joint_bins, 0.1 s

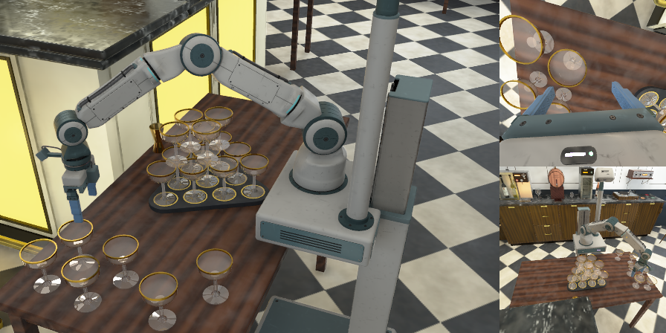R joints -21 52 21 71 -19 61 27, 590 347 176, -1 0 -100, 30 -95 -1, 106. Torso joints 595. Base. Camera -194 1251 1015, 29 -79 -54, -94 -35 1

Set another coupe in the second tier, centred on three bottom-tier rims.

124 135 127 118 128 131 129 247 128 128 128 128
